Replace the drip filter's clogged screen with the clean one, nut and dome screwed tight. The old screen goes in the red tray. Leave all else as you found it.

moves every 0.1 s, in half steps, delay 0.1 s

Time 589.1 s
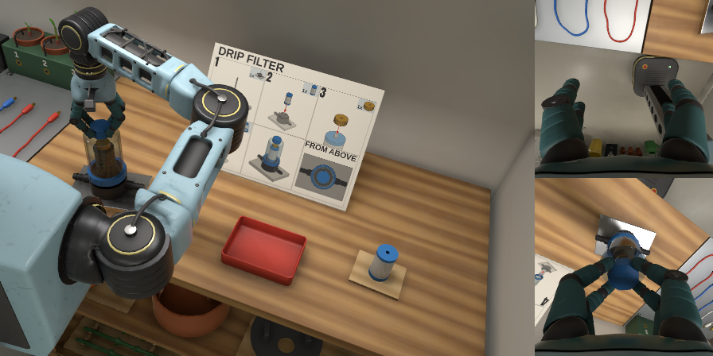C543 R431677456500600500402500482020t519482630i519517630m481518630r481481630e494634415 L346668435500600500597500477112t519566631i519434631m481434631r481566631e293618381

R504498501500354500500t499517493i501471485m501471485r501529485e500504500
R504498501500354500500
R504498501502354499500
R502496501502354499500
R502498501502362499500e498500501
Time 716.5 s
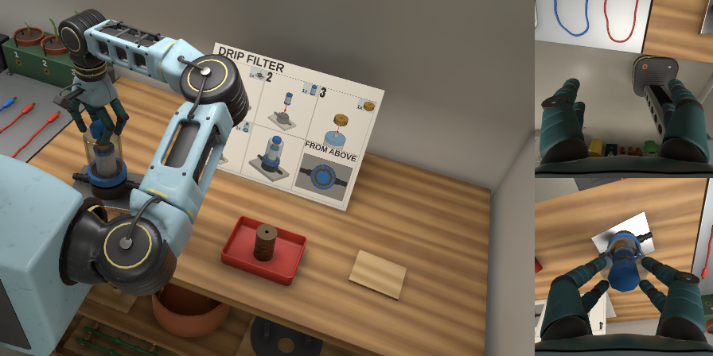C543 R431678456500600500409500541045t519470631i519531631m481531631r481470631e492618411 L346668435500600500597500477112t519566631i519434631m481434631r481566631e293619381

R501500498500350500500
R501498498500350500500e502520506
R501498498500348500500
R501498498500348500500e502518506
R501500498500350500500
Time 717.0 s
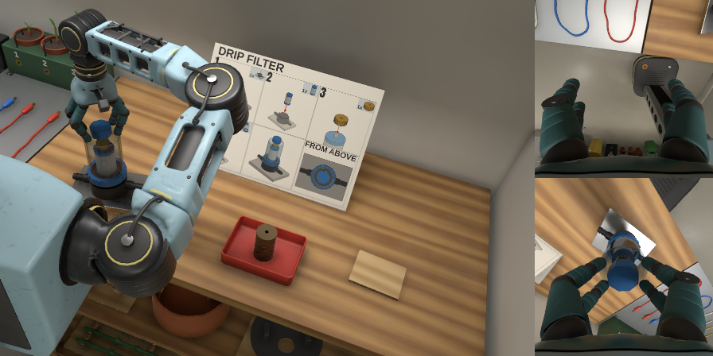C543 R431678456500600500417500444045t519470631i519531631m481531631r481470631e493622412 L346668435500600500597500477112t519566631i519434631m481434631r481566631e293619381

R501500498500352500500t500504500i500496500m500495500r500505500
R501500498502366499500e501514504
R501500498502386499500t500504500i500496500r500505500
R501498498502422499500t500504500i500496500m500495500r500505500
Rt500504500i500496500m500495500r500505500
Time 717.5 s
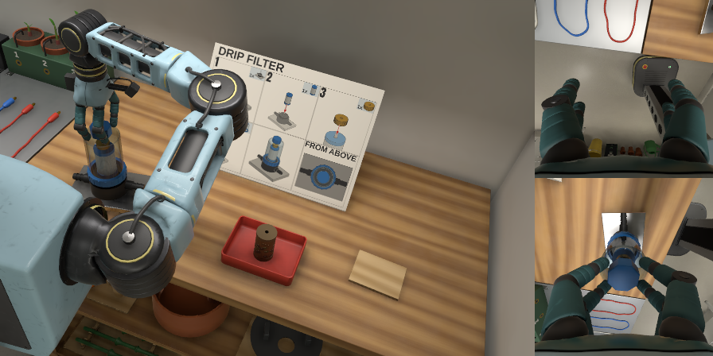C543 R431678456500600500494500400037t519474631i519527631m481526631r481475631e494625413 L346668435500600500597500477112t519566631i519434631m481434631r481566631e293619381

Rt500504500i500496500r500505500
Rt500504500i500496500m500496500r500505500
Rt500504500i500496500m500496500r500499500
Rt500499500i500496500m500496500
R503500495500504500500t500501500i500499500m500499500r500503499
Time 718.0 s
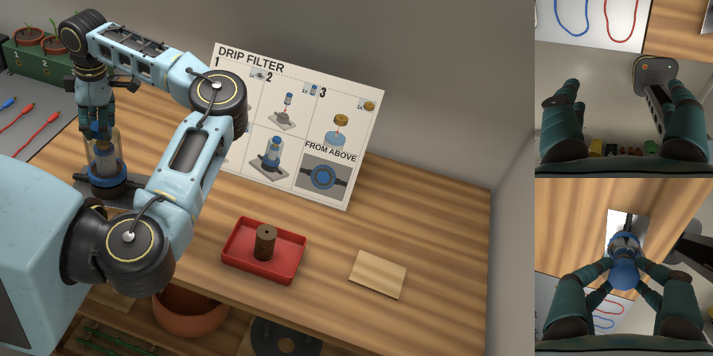C543 R431678456500600500507500400028t519479631i519522631m481521631r481478631e494626413 L346668435500600500597500477112t519566631i519434631m481434631r481566631e293619381

R503500497500528500500t500509497i500488496m500488496r500515495
R502500499500558500500t500518494i500478491m500477490r500527489
R501500498500592500500t500520492i500474488m500473487r500529487e497486497
R503498497500618500500t500516494i500476490m500475489r500525489
R503498495500632500500t499517493i500474488m500474487r500526488
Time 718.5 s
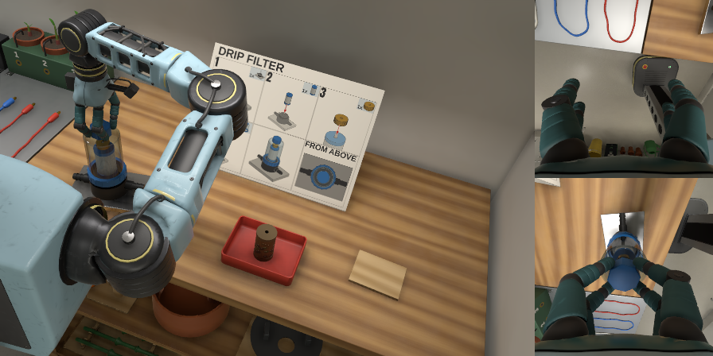C543 R431678456501600500475500403022t519481630i519519630m481518630r481481630e494626413 L346668435500600500597500477112t519566631i519434631m481434631r481566631e293619381

R503498497500640500500t499518492i500472486m500471485r500529485e495480495
R503498495501642502500
R503498495500642500500r500529486
R501498496500642500500e495482495
R501498496500642500500
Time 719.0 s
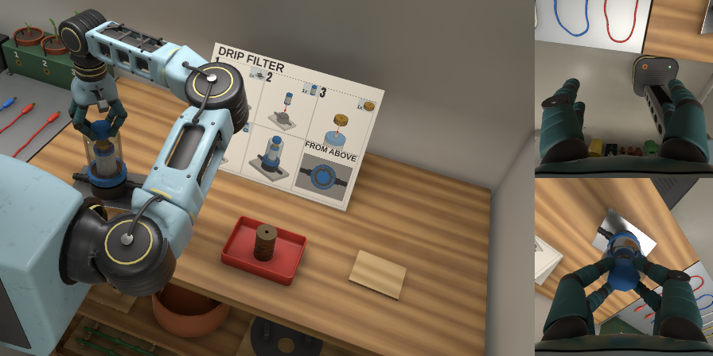C543 R431678456500600500411500454022t519481630i519519630m481518630r481481630e494622412 L346668435500600500597500477112t519566631i519434631m481434631r481566631e293619381

R501498496500642500500e494478493
R503498495500642500500
R503498495500642500500
R501498496500642500500e493478491
R501498496500642500500
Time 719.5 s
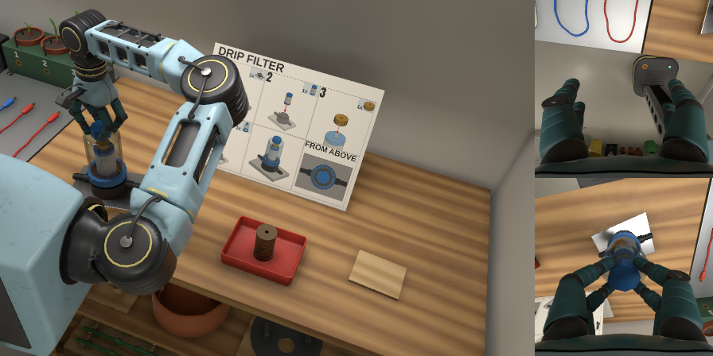C543 R431678456500600499417501555022t519481630i519519630m481518630r481482630e492618411 L346668435500600500597500477112t519566631i519434631m481434631r481566631e293619381

R501498496500642500500e489472491
R501498496500642500500
R501498496500642500500
R501498496500644500500e489472489
R501498496502644499500
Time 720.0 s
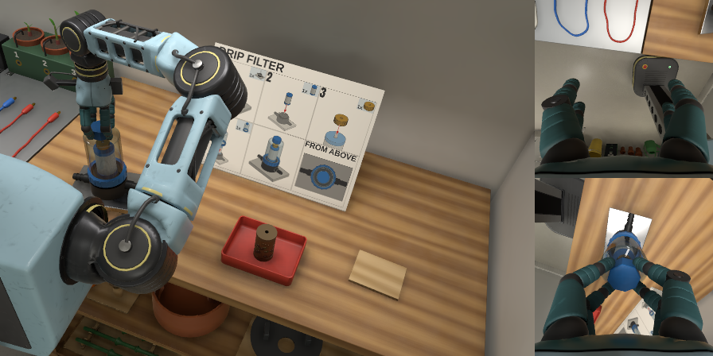C543 R431678456500600499488501599022t519482630i519519630m481518630r481482630e491613409 L346668435500600500597500477112t519566631i519434631m481434631r481566631e293619381

R501498496502642499500
R501498496502642499500e484470486
R501500496501642502500
R501498496501640502500t500514495i500478491m500477490r500522491e479470485
R501498496500628500500t500505499i500492498m500492498r500508498
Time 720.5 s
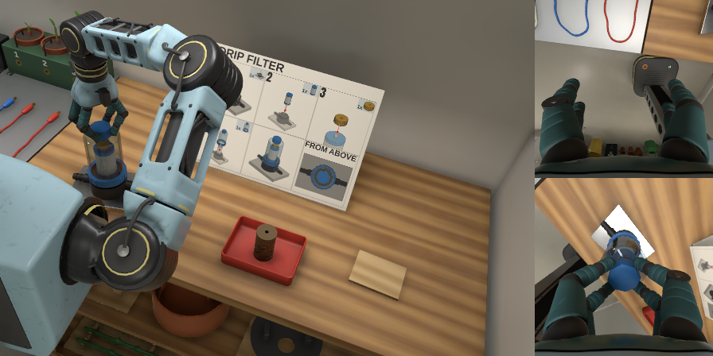C543 R431678456500600500581500558022t519482630i519519630m481518630r481482630e488608407 L346668435500600500597500477112t519566631i519434631m481434631r481566631e293619381

R501498498500608500500t500499500i500501500m500501500r500499500
R501500498500572500500t500497500i500503500m500503500r500497500
R501500498500534500500t500495500i500504500m500504500r500495500
R501500498500486500500
R501500498500444500500e505508505
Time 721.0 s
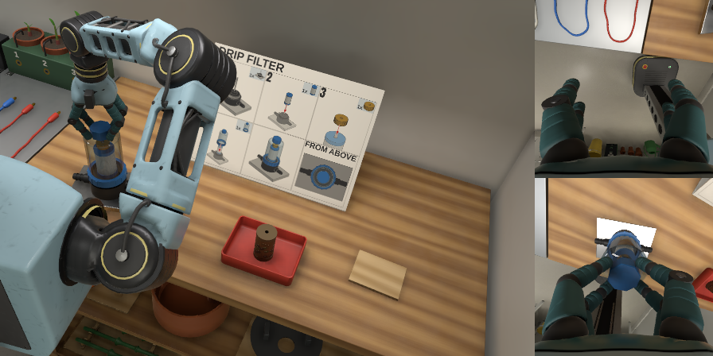C543 R431678456500600500600500505030t519477630i519524630m481522631r481478631e485604405 L346668435500600500597500477112t519566631i519434631m481434631r481566631e293619381

R501498498500402500500t499500500
R501498498500374500500m500502500r500499500
R501498498500358500500t500499500i500501500m500503500r500498500e521532515
R501500498501352502500
R504500499501348502500t500498500i500502500r500498500e516528512
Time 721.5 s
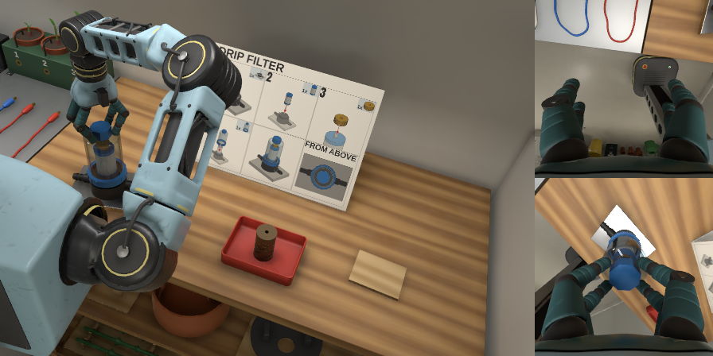C543 R431678456500600500572500569033t519476630i519525631m481525631r481475631e488608407 L346668435500600500597500477112t519566631i519434631m481434631r481566631e293619381

R503500497501348502500t500498500m500501500
R501500498500346500500t500498501
R501498498500348500500e510530512
R502498499500348500500
R502498499500348500500e507526510
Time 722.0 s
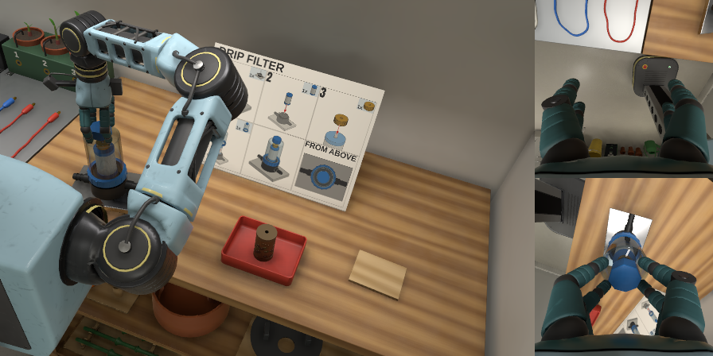C543 R431678456500600500478500597038t519473631i519527631m481526631r481473631e491614409 L346668435500600500597500477112t519566631i519434631m481434631r481566631e293619381

R501500498500346500500
R501500498500346500500e505524509
R501500498500346500500
R501500498500348500500e502522508
R501500498500348500500
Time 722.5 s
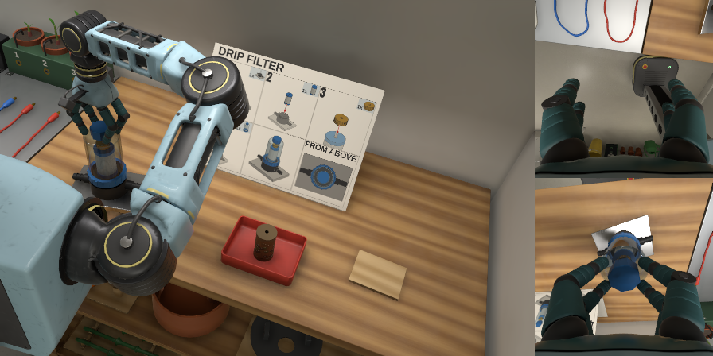C543 R431678456500600499405500530038t519473631i519527631m481527631r481473631e493619411 L346668435500600500597500477112t519566631i519434631m481434631r481566631e293619381

R501498498500348500500e502518506
R501498498500348500500
R501498498500348500500
R501500498502346499500e504520505
R501500498500350500500t500505500i500496500m500496500r500504500
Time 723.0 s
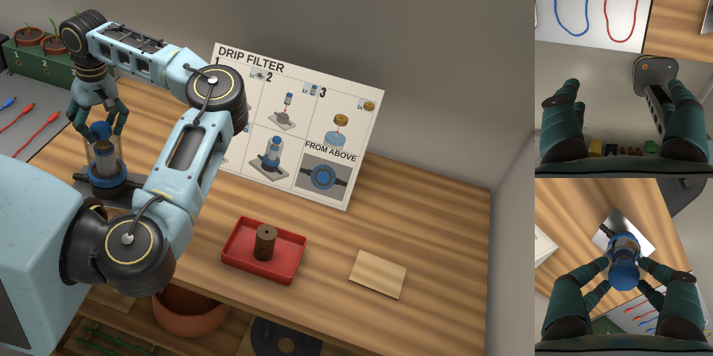C543 R431678456500600499419500441038t519473631i519527631m481527631r481473631e494623412 L346668435500600500597500477112t519566631i519434631m481434631r481566631e293619381

R501500498502362499500
R501500498500384500500t500505500m500496500r500504500e501510502
R501498498500422500500t500505500i500496500m500496500r500504500
R501498496500458500500t500505500m500496500r500504500
R501498496t499500500i500496501m500501500r500504500
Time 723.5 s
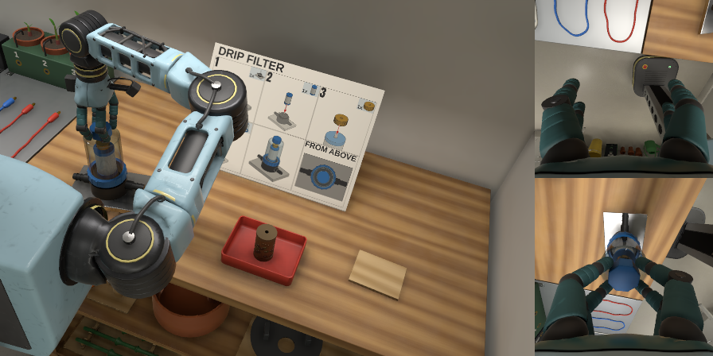C543 R431678456501600500496500400027t519479631i519522631m481522631r481478631e494626413 L346668435500600500597500477112t519566631i519434631m481434631r481566631e293619381

Rr500499500
Rt499506498i500495498m500493498r500506498
Rt500515495i500484493m500480493r500519493
R501500498500504500500t500523490i500473486m500469486r500531485
R501498498500528500500t500530485i500462477m500460476r500541475
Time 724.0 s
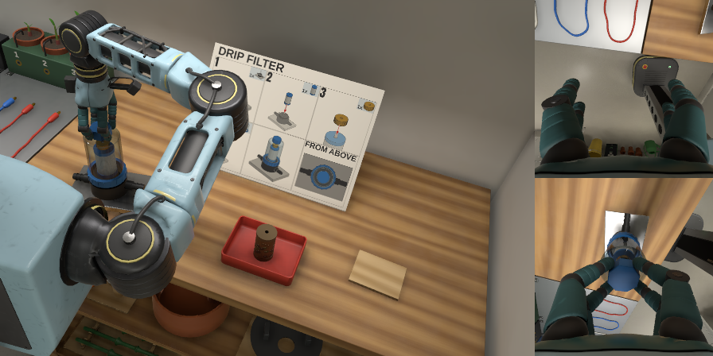C543 R431678456501600500500500400022t519481631i519519630m481520630r481480631e494626413 L346668435500600500597500477112t519566631i519434631m481434631r481566631e293619381

R501498496500558500500t500523489i500469484m500467483r500533483
R501498496500592500500t499520491i500472486m500470485r500529485
R501498496502618499500t499521491i500470485m500469484r500531484e497484497
R501498496502634499500t499524488i500467481m500465480r500535480
R501498496502640499500t499526486i500463477m500461476r500538476
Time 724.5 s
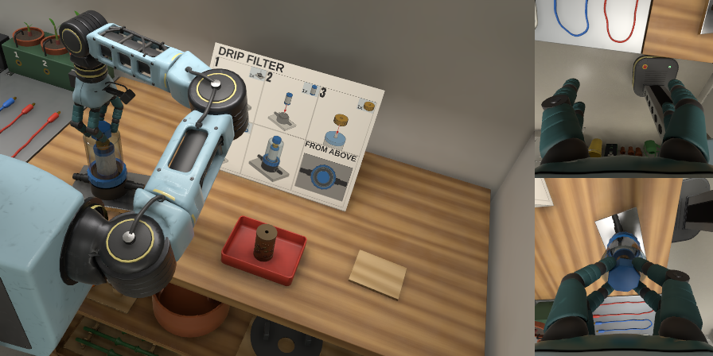C543 R431679456500600500461500408020t519483630i519518630m481519630r481481630e494625413 L346668435500600500597500477112t519566631i519434631m481434631r481566631e293619381

R501498496500642500500t499528486i500462476m500460475r500540475e495482495
R501498496500644500500
R501498496500644500500e492476494
R501498496500644500500
R501498496500644500500
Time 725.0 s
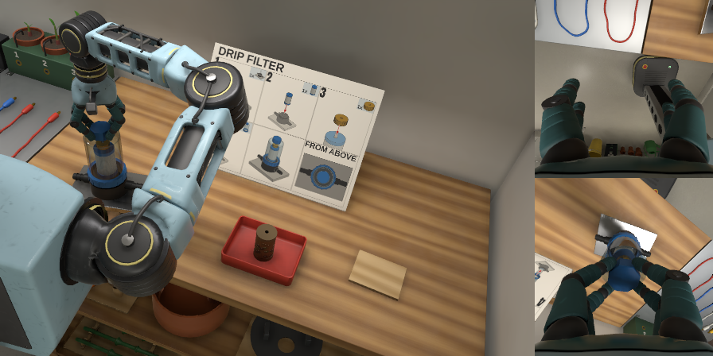C543 R431679456501600500401500489019t520483630i519518630m481518630r481481630e493621412 L346668435500600500597500477112t519566631i519434631m481434631r481566631e293619381

R501498496500644500500e494480493
R501498496500644500500
R501498496500644500500e492474492
R501498496500644500500
R501498496500644500500
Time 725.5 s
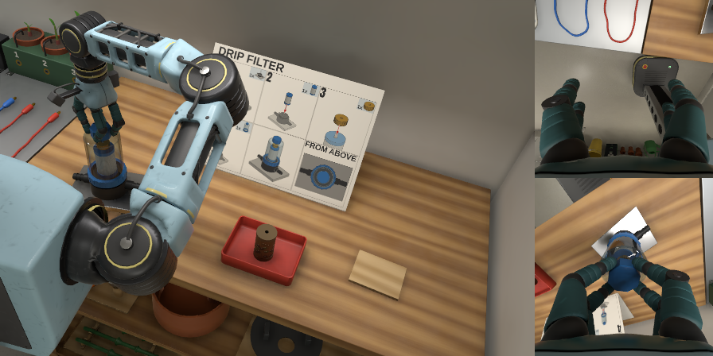C543 R431679456500600500428500569019t520483630i519518630m481519630r481482630e492617411 L346668435500600500597500477112t519566631i519434631m481434631r481566631e293619381

R501498496500644500500e489474491
R501498496500644500500
R501498496501644502500
R501498496501644502500e487472489
R501498496501644502500
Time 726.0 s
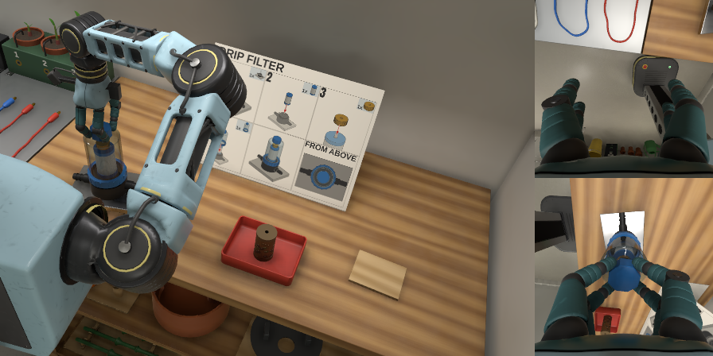C543 R431679456500600500527500596019t520483630i519518630m481519630r481482630e490612409 L346668435500600500597500477112t519566631i519434631m481434631r481566631e293619381

R501498496500644500500
R501498496500644500500e480470487
R501498496500640500500t499520490i500469483m500468482r500531483
R503498495500628500500t500507498i500489496m500488496r500512496
R501498496500610500500t500499500i500501500m500501500r500499500e480476487
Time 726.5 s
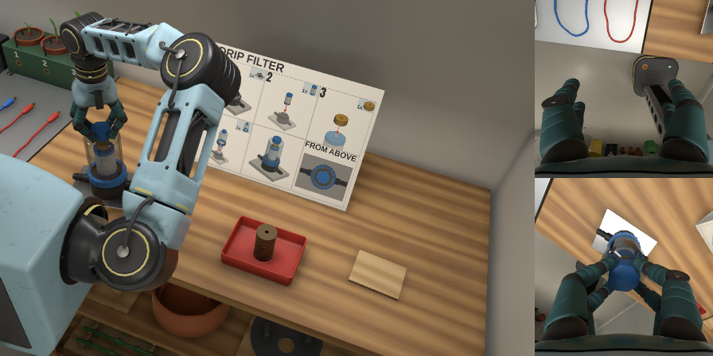C543 R431679456500600500595500532019t520483630i519518630m481519630r481482630e487607407 L346668435500600500597500477112t519566631i519434631m481434631r481566631e293619381

R503498495500574500500t500497500i500503500m500503500r500497500
R501498496500536500500t500496500i500504500m500504500r500495500
R503500495500486500500t499492500i500507500m500506500r500493500
R501500498500442500500t499492500i500508500m500506500r500493500
R501500498500402500500i500507501m500503501r500497501e516522512
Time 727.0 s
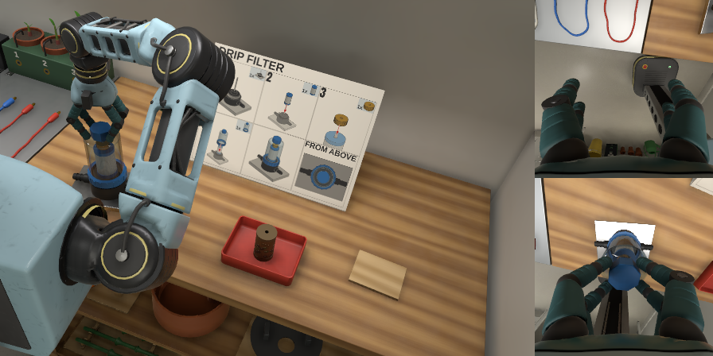C543 R431679456500600500600500499033t520476630i519525630m481525631r481475631e485604405 L346668435500600500597500477112t519566631i519434631m481434631r481566631e293619381

R502498499501374502500t499498501i500501501
R501498498501358502500e520528513
R501500498501352502500t500501500
R501500498500348500500t500501500
R501500498500348500500e514530513
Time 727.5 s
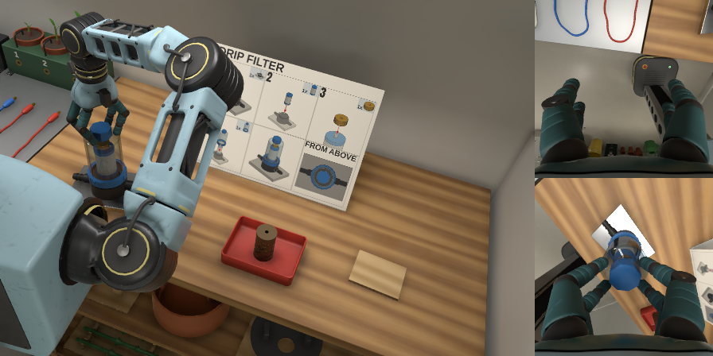C543 R431679456500600500566501576039t519473631i519528631m481527632r481473631e489609407 L346668435500600500597500477112t519566631i519434631m481434631r481566631e293619381

R502498499500348500500
R502498499500348500500
R503498497500348500500e509528510
R503500497500348500500
R501500498500346500500e507524509
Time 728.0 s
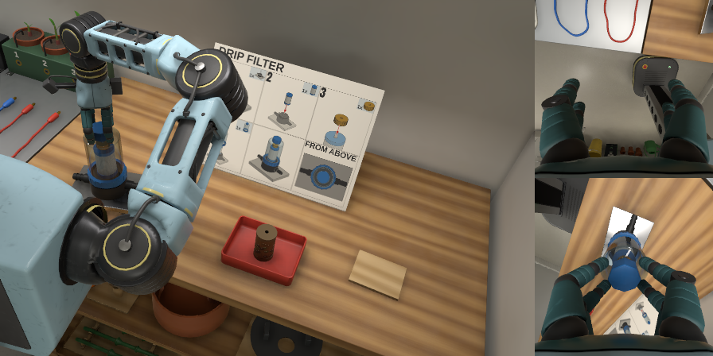C543 R431679456500600500478500598039t519473631i519527631m481527632r481473631e491615410 L346668435500600500597500477112t519566631i519434631m481434631r481566631e293619381

R501500498500346500500
R501498498500346500500e505524509
R501500498500348500500
R501498498500348500500e502518506
R501500498500348500500
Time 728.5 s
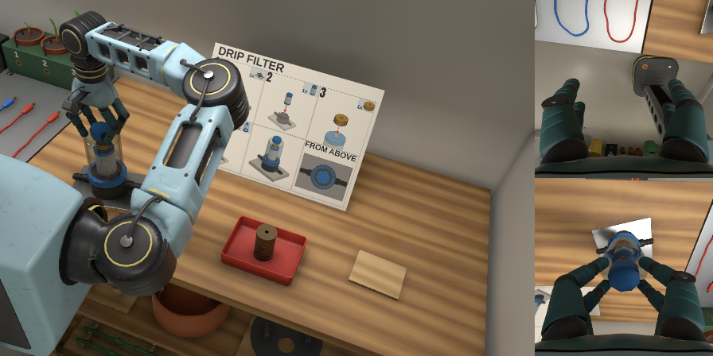C543 R431679456500600500402500521038t519473631i519527631m481527632r481473631e493620411 L346668435500600500597500477112t519566631i519434631m481434631r481566631e293619381

R501500498500348500500
R501500498500348500500e502518506
R501498498500348500500
R501498498500346500500
R501498498500346500500e500520506
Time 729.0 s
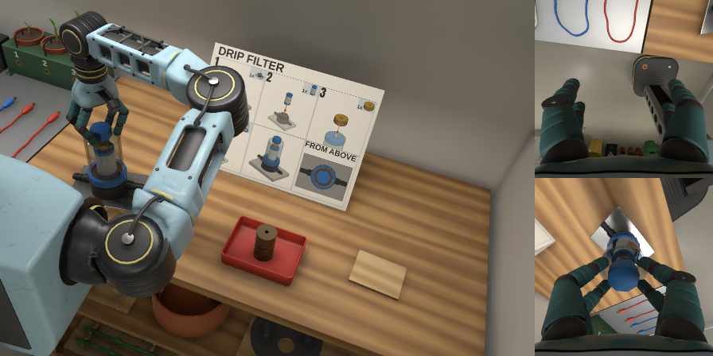C543 R431679456500600500432500427038t519473631i519527631m481527632r481473631e494624413 L346668435500600500597500477112t519566631i519434631m481434631r481566631e293619381

R501500498500350500500t500505500i500495500m500494500r500506500
R501500498502364499500e502510501
R501500498502384499500t500505500i500495500m500494500r500506500
R501500498502422499500t500505500i500495500m500494500r500506500
R501498498500456500500t500499500i500495500m500494500r500501500
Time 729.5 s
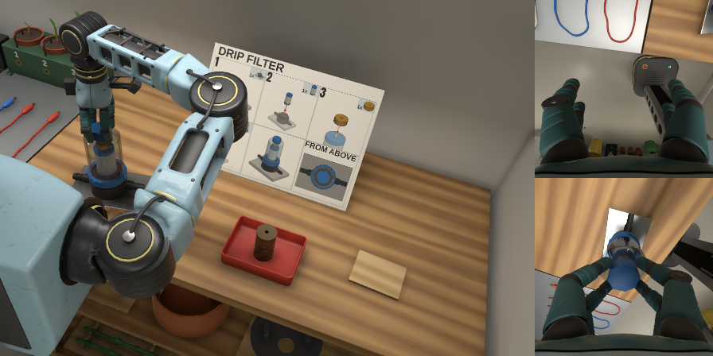C543 R431679456500600500512500401030t519478631i519523631m481522632r481478632e494627413 L346668435500600500597500477112t519566631i519434631m481434631r481566631e293619381

Rt500499500i500495500m500499499
Rt500512496i500484494m500483493r500519493
R501500498t500524490i500469484m500468483r500535482
Rt500531484i500459473m500458472r500545471
R501498498500506500500t499528485r500542472
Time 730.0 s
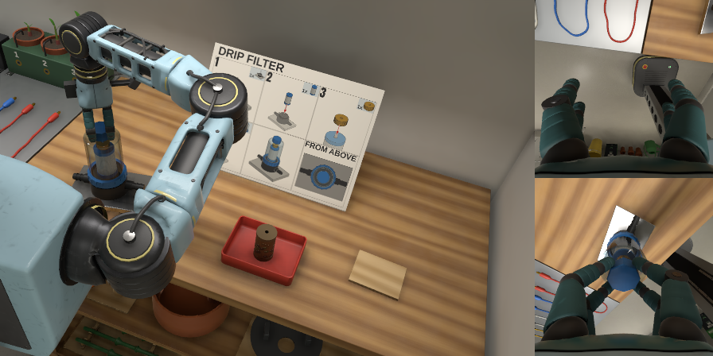C543 R431679456500600500531500405022t519481630i519519631m481518631r481481631e494627413 L346668435500600500597500477112t519566631i519434631m481434631r481566631e293619381

R501498498500530500500t499527486
R501498498500562500500
R501498498502596499500r500541473e498490499
R501498498502624499500
R503498497502640499500e498478494
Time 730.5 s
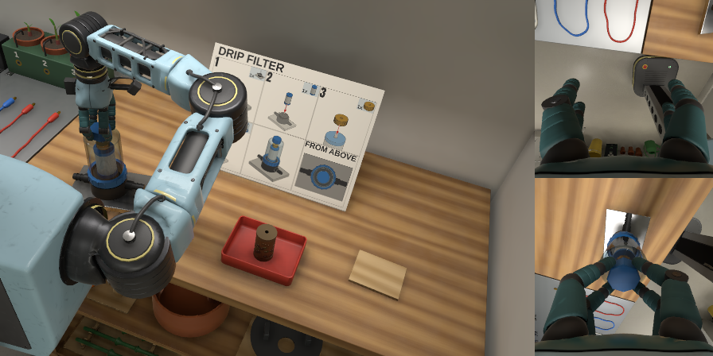C543 R431679456500600500498500400020t520482630i519518631m481517630r481482631e494627413 L346668435500600500597500477112t519566631i519434631m481434631r481566631e293619381

R503498497500646500500
R503498497500648500500
R503498497500650500500e495480495
R503498497500650500500
R503498495500650500500
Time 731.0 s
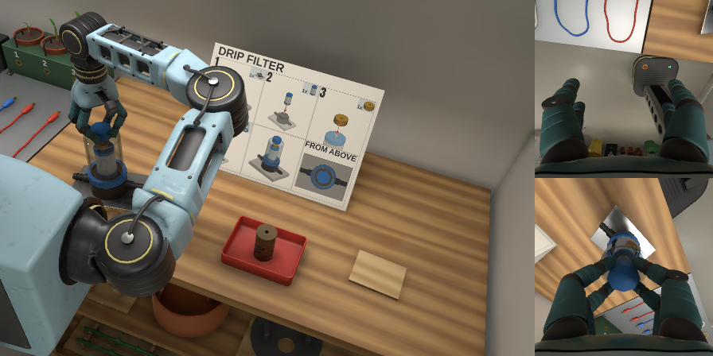C543 R431679456500600500415500447020t520482630i519518630m481517630r481482631e494624413 L346668435500600500597500477112t519566631i519434631m481434631r481566631e293619381

R503498495500650500500e495480495
R503498495500650500500
R503498495500650500500e492476494
R503498495500650500500
R503498495500650500500e490474493
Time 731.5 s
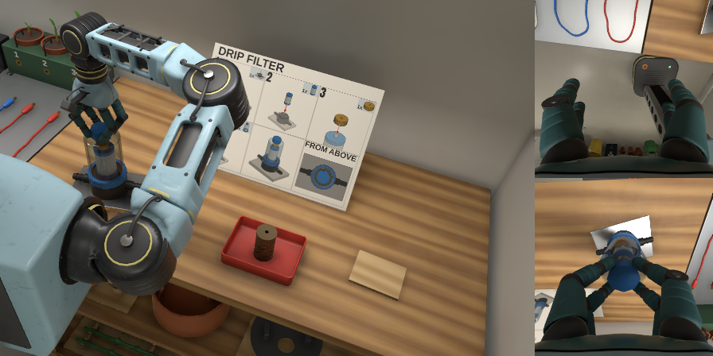C543 R431679456500600500410500545020t520482630i519518630m481517630r481482631e493620411 L346668435500600500597500477112t519566631i519434631m481434631r481566631e293619381

R501498496500648500500
R501498496500648500500
R501498496500650500500e487474491
R501498496500650500500
R501498496500650500500e487470489
